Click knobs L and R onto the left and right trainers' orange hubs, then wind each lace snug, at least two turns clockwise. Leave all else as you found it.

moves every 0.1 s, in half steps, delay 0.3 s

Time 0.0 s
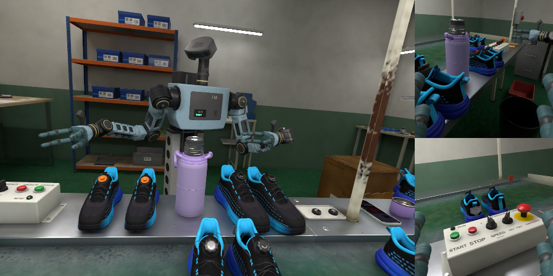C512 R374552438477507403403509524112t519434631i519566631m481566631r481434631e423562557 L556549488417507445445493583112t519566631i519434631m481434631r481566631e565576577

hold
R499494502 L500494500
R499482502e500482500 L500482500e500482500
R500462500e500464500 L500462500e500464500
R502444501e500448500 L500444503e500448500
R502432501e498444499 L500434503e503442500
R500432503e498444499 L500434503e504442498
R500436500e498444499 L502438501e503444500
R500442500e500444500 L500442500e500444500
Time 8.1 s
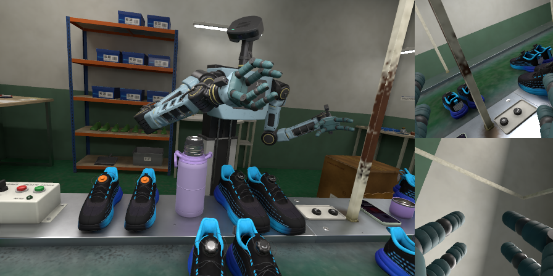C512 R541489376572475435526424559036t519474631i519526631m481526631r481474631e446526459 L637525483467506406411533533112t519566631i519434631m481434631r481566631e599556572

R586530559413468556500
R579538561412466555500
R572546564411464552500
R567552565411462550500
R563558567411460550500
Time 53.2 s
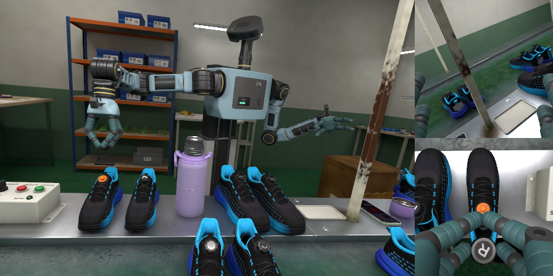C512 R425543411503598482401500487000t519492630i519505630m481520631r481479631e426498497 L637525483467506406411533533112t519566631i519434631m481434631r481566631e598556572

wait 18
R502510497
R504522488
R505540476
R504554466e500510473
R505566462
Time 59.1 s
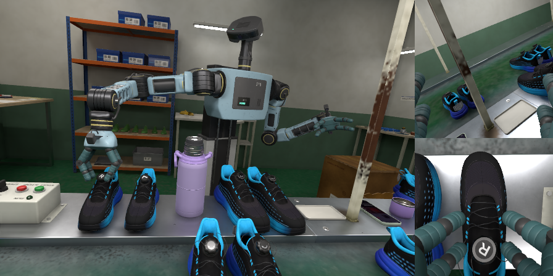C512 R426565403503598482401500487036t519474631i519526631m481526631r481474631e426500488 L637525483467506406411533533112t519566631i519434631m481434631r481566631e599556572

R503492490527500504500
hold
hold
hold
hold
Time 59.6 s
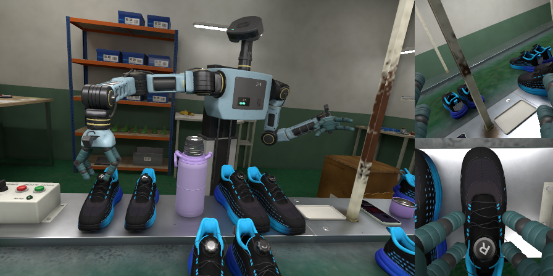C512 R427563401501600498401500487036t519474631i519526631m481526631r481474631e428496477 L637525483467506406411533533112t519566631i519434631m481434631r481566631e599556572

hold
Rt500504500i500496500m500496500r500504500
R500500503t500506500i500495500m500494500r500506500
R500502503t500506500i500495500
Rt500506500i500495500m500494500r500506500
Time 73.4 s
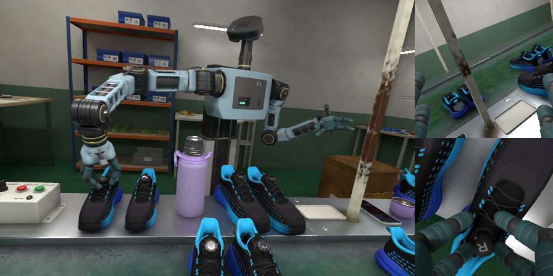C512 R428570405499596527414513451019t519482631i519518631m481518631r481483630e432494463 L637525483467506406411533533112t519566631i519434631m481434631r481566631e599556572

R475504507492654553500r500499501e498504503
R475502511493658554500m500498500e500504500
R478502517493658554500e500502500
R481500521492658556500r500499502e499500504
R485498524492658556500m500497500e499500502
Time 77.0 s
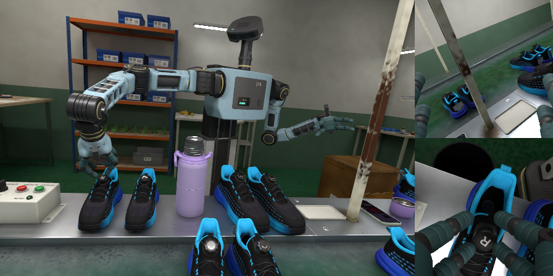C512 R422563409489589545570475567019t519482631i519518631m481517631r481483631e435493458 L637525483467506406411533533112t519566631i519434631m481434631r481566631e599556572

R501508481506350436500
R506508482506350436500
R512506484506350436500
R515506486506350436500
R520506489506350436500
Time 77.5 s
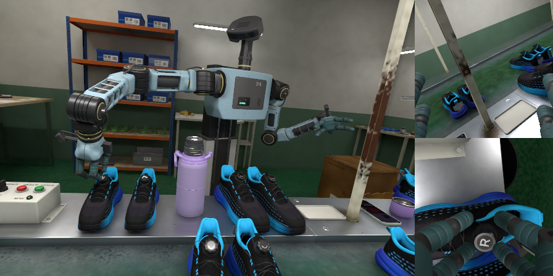C512 R421565405487592537468461586019t519482631i519518631m481517631r481483631e435493458 L637525483467506406411533533112t519566631i519434631m481434631r481566631e599556572

R522504493507350434500e503506500
R524502497508350437500e500506500
R524500500507350434500e501506498
R523500506507358439500
R515508513501394454500
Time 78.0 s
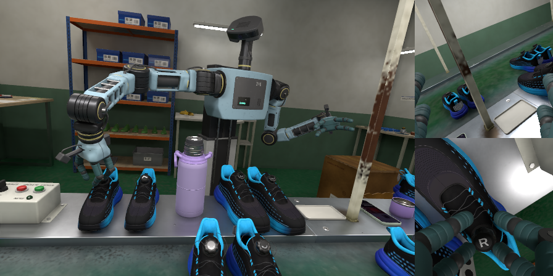C512 R424566403493594532404485522019t519482631i519518631m481517631r481483631e434493458 L637525483467506406411533533112t519566631i519434631m481434631r481566631e599556572

R509518519494438474500
R503524520489474487500
R500524517487500498500
R493518510488542514500
R486510502490588532500
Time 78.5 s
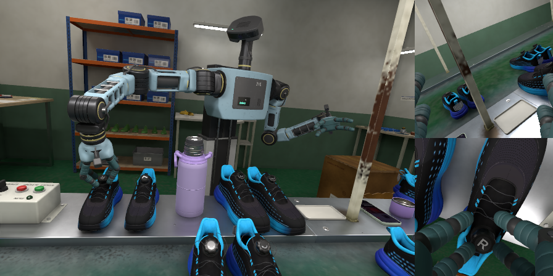C512 R428568404499595531415516449019t519482631i519518631m481517631r481483631e433494461 L637525483467506406411533533112t519566631i519434631m481434631r481566631e599556572

R479510502492626543500e497504508
R476508503491644550500r500498501e497504508
R473506508493652551500e499504509
R475504511492654553500m500499501e499502502
R477502518492654553500e498500499
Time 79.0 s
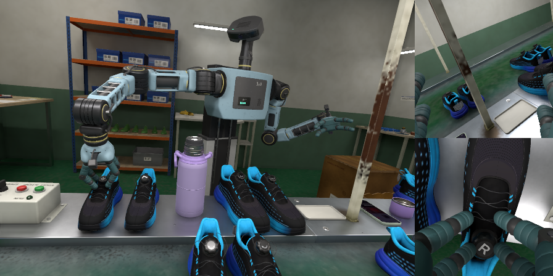C512 R426570405496597525400496498019t519482631i519518631m481518631r481483630e432494464 L638525483467506406411533533112t519566631i519434631m481434631r481566631e598556572

R482500522493654554500e499500504
R487500525493654554500m500498501
R491498526493654554500r500499502
R498498528493654554500
R502500528493654554500m500498501
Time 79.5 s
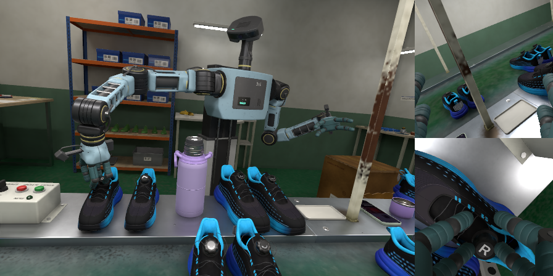C512 R421569407489595529452470582019t519482631i519518631m481519631r481482631e432494464 L637525483467506406411533533112t519566631i519434631m481434631r481566631e599556572

R509500526493654554500r500499501e499502504
R513502524495654555500m500497500e500506503
R518504520495654555500
R520506517496654554500
R522508511496654554500
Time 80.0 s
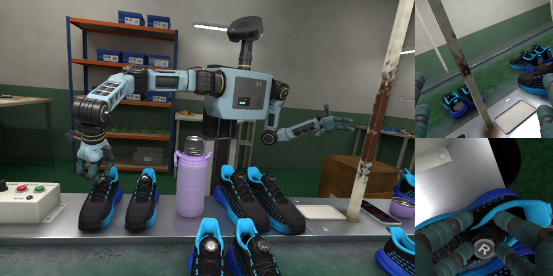C512 R421568411489593535545473585019t519482631i519518631m481518632r481482632e431494464 L637525483467506406411533533112t519566631i519434631m481434631r481566631e599556572

R523508506496654554500r500501500
R523510502495654553500e501504498
R520510499497648549500e501506498
R514510500496610537500m500496499r500502500
R509506504499566522500
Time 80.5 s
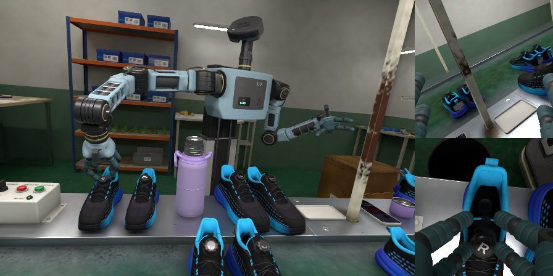C512 R426567413496592539600507494019t519482631i519518631m481519632r481481632e432494464 L638525483467506406411533533112t519566631i519434631m481434631r481566631e599556572

Rm500495498r500504499
Rr500506499
Rm500494498
Rr500507498
R500500503500508503500m500493498r500508498
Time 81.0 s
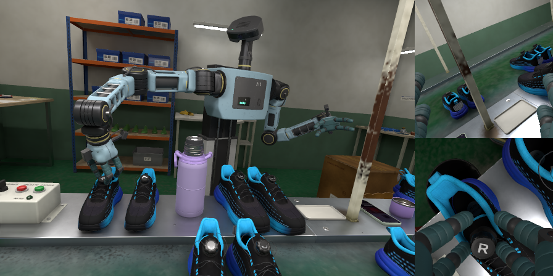C512 R428569413500592539583521449019t519482631i519518631m481520632r481479632e432494464 L637525483467506406411533533112t519566631i519434631m481434631r481566631e599556572

R506502499498542513500
R508504496497574525500m500492498r500509497
R508502496498572523500r500510497
R506502499498550516500
Rm500491498r500511497
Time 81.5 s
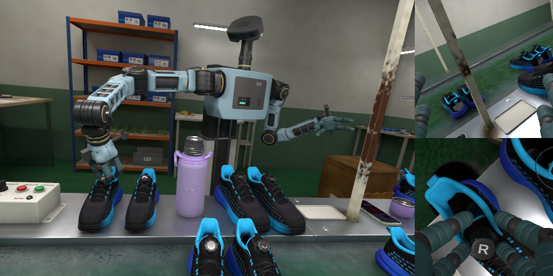C512 R428569412501593538573525436019t519482631i519518631m481520632r481479632e432494464 L637525483467506406411533533112t519566631i519434631m481434631r481566631e599556572

Rm500491497
Rm500490497r500512496
hold
R502498501r500513496
R502484497504500501500m500489497
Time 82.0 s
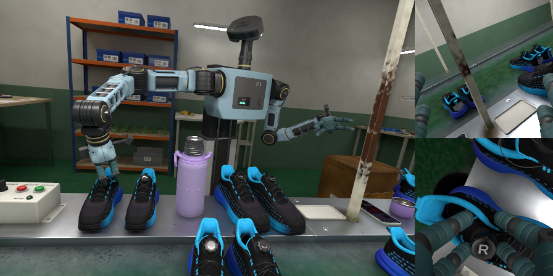C512 R429569412503593537556529422019t519482631i519518631m481520631r481479632e432494464 L637525483467506406411533533112t519566631i519434631m481434631r481566631e599556572

R503470492508492499500r500514496
R501458496510458485500m500488497
R499456502509418470500m500487496r500514495
R497460508508384457500e502502497
R499468509509368450500m500496499r500505498e500504503
R500476507508362447500m500506502r500494502
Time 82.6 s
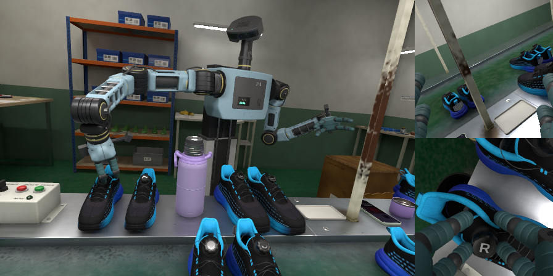C512 R429564411502591541569529434019t519482631i519518631m481515631r481486630e433493462 L637525483467506406411533533112t519566631i519434631m481434631r481566631e599556572

R504482505511360446500m500508502r500491503
R510484500512360445500r500492503
R515488496512360445500
R520490492513362443500
R524494490514362442500
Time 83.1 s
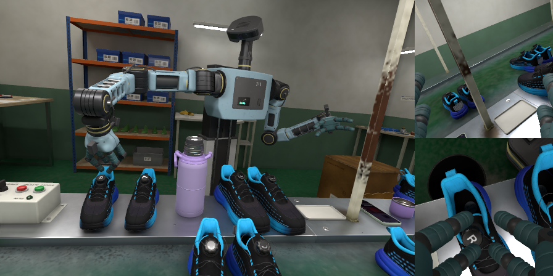C512 R429560412495589545600502508019t519482631i519518631m481515630r481486630e433493462 L637525483467506406411533533112t519566631i519434631m481434631r481566631e599556572

R529496486513362440500r500499500e507502490
R535498485514362439500e506504487
R542500483512364438500
R546502484514364436500
R550506484514364436500
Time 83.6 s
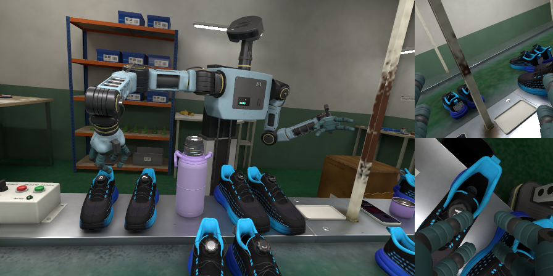C512 R433558410487589544547466582019t519482631i519518631m481517631r481483631e434493460 L637525483467506406411533533112t519566631i519434631m481434631r481566631e599556572

R553508484514364436500
R556508486513366433500
R560508488514366432500
R562508492514368432500
R560508496513368430500
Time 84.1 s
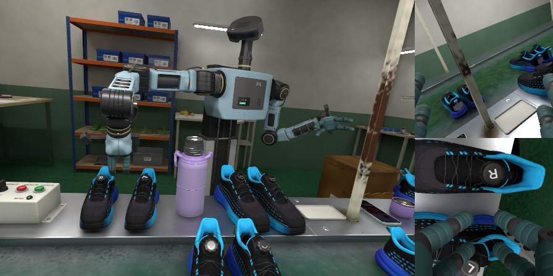C512 R442559406487590541450458576019t519482631i519518631m481517631r481483631e435492457 L637525483467506406411533533112t519566631i519434631m481434631r481566631e599556572

R559508500514368429500
R554508504512368428500
R551510507513370426500
R544510511512370425500
R537510514512370425500
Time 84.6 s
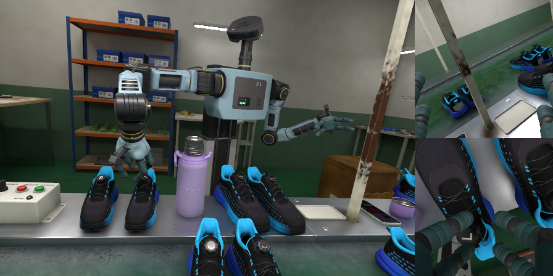C512 R454562404494591541400497492019t519482631i519518631m481517631r481483631e438492453 L637525483467506406411533533112t519566631i519434631m481434631r481566631e599556572

R528512515509376428500
R518508513505410447500
R509504509503448468500
R504500505502478487500
hold
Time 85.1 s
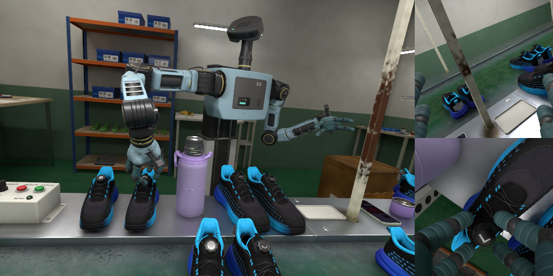C512 R461564406500589546442537428019t519482631i519518631m481517631r481483631e439492451 L637525483467506406411533533112t519566631i519434631m481434631r481566631e599556572

hold
hold
R497506508
R495514514497500500500
R495518521488500499500
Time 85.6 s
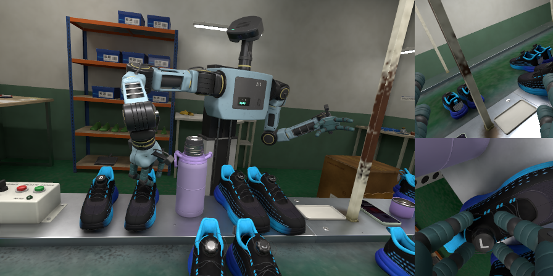C512 R462564407501588547458543420019t519482631i519518631m481517631r481483631e440492451 L637525483467506406411533533112t519566631i519434631m481434631r481566631e599556572

R495518524478500497500
R496520527471500496500
R497522525467508498500
R494520515474542513500
R492514501481584531500
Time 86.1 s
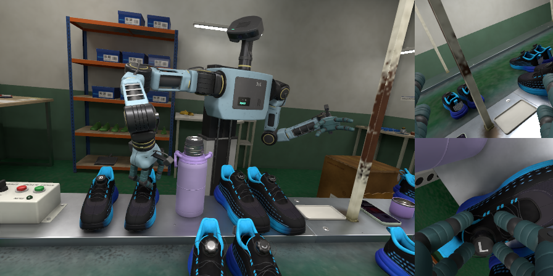C512 R461568410502593537458535416019t519482631i519518631m481517631r481482631e436492456 L637525483467506406411533533112t519566631i519434631m481434631r481566631e599556572

R487510494488620541500
R481510492492638546500
R477508494492644549500m500499501e499500504
R477506498494646550500e500502503
R476506503493648551500r500499502e500502503
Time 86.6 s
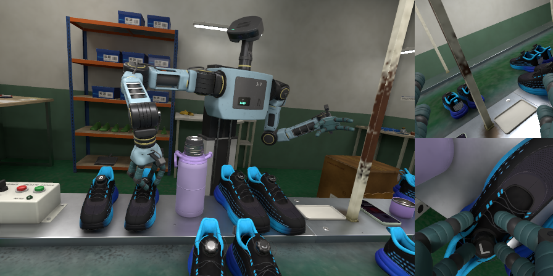C512 R459570410500597526412512455019t519482631i519518631m481518631r481483630e432491462 L637525483467506406411533533112t519566631i519434631m481434631r481566631e599556572

R477504505493648551500e500502500
R477502511493648551500e500500500
R480502515493646551500m500498500e500500500
R483502520493646551500r500498501
R487500522495646553500
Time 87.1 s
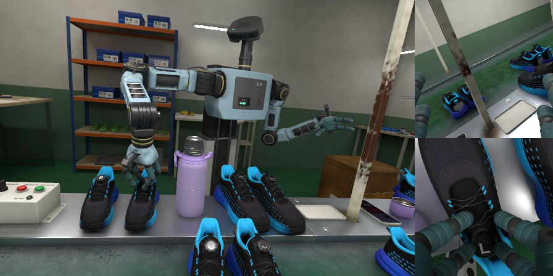C512 R455570410492596526415480548019t519482631i519518631m481519632r481483631e432491462 L637525483467506406411533533112t519566631i519434631m481434631r481566631e599556572

R490500525495646553500m500497499
R494500525495646553500
R500500527495646553500e501502498
R504500525496648551500e501504498
R510500524496648551500e501504498
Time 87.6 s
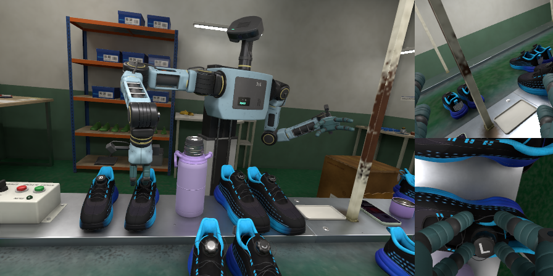C512 R452569413488594531490468594019t519482631i519518631m481518631r481483631e432490462 L637525483467506406411533533112t519566631i519434631m481434631r481566631e599556572

R512500521496648551500m500497500e502502497
R516502519496646551500e503500495
R520504514496646551500e504500498
R522506511496646551500e504502498
R523506506497648549500e502504497
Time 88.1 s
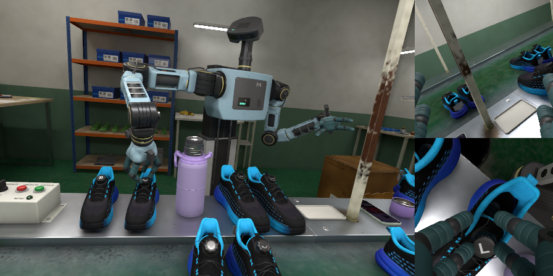C512 R454567417491592538581484557019t519482631i519518631m481518631r481482631e432490463 L637525483467506406411533533112t519566631i519434631m481434631r481566631e599557572

R522508501497648549500e502504497
R518510498496642547500
R514510498498604533500
R507508500501562520500
hold
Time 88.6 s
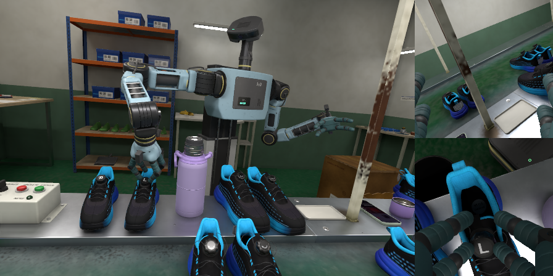C512 R459567417499592539592516465019t519482631i519518631m481518631r481482631e432491463 L637525483467506406411533533112t519566631i519434631m481434631r481566631e599556572

hold
hold
hold
R500486490516500502500
R498468479527494500500r500500502
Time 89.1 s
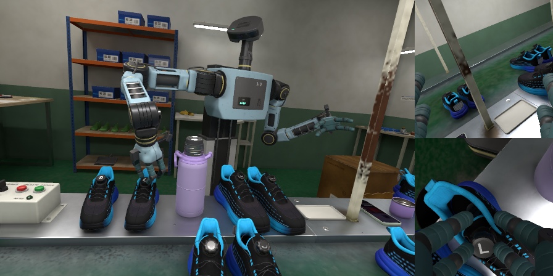C512 R460568417501592538578523442019t519482631i519518631m481517631r481482631e432491462 L637525483467506406411533533112t519566631i519434631m481434631r481566631e599556572

R493462478530456482500r500501501
R490466486522412462500m500498499r500501500
R485478497516376443500m500501500r500501499
R480488503511358432500
R477494501509352428500r500500499
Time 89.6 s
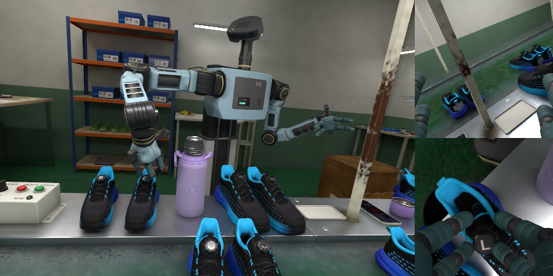C512 R458563414498586550592521467019t519482631i519518631m481515631r481482632e436491456 L637525483467506406411533533112t519566631i519434631m481434631r481566631e599556572

R476498495509352428500
R479502492509350428500m500501500
R482504487509350428500
R486506485509350425500
R490508483509350425500
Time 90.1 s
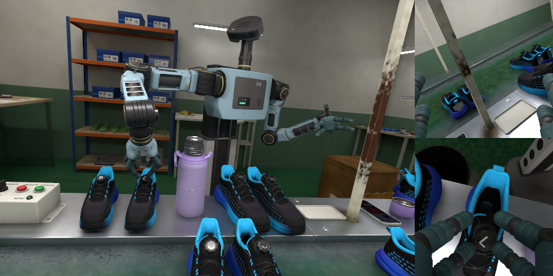C512 R454562413490586550583480551019t519482631i519518631m481517631r481482631e437491454 L637525483467506406411533533112t519566631i519434631m481434631r481566631e599556572

R497508480509350425500
R501510481508350427500
R507510483508352427500
R512508484508352427500
R515506486508352427500
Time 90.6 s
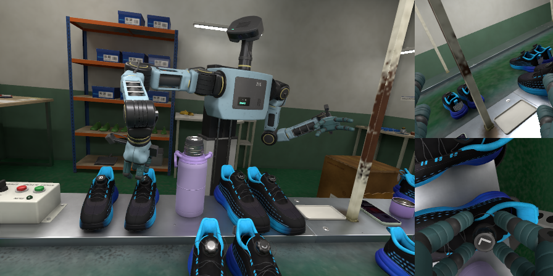C512 R453564409486589543476455586019t519482631i519518631m481518631r481482631e437491454 L637525483467506406411533533112t519566631i519434631m481434631r481566631e599556572

R520506489509350425500e498506503 Le501500498
R522504493509350425500
R526502499509350425500
R525498503509352425500
R523496509509352425500
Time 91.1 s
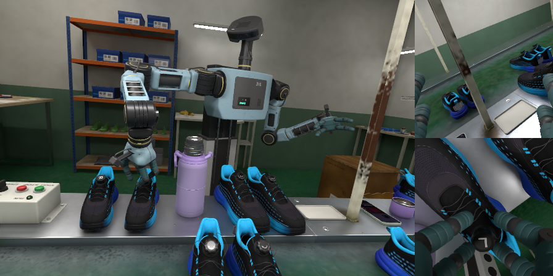C512 R456566406492592538405481526019t519482631i519518631m481518631r481482631e437491454 L637525483467506406411533533112t519566631i519434631m481434631r481566631e599556572

R522494513509352425500
R519494518507358429500
R513506524498394447500
R506518526489438467500
R500528527480474486500
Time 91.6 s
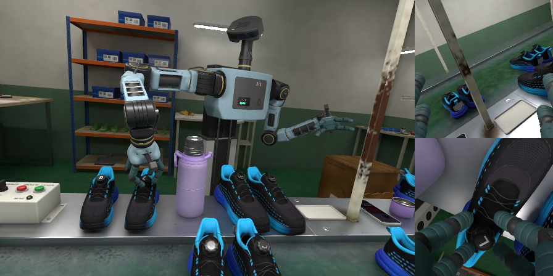C512 R460565407500592540437531429019t519482631i519518631m481518631r481482631e437491454 L637525483467506406411533533112t519566631i519434631m481434631r481566631e599556572

R495528524478500497500e475502546 Le499500502
R494522513482544514500
R491514499485592531500
R484510491490630545500
R480510491491650550500r500500501
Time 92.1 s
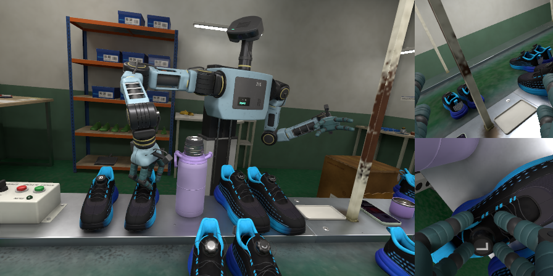C512 R460569411503595530450527418019t519482631i519518631m481518631r481482631e433491461 L637525483467506406411533533112t519566631i519434631m481434631r481566631e599556572

R476508493492656553500
R474506499492658556500m500498500e500500500
R473504503492660556500e500502500
R474502509492660556500e500502500
R476500513492660556500r500499502e500500500
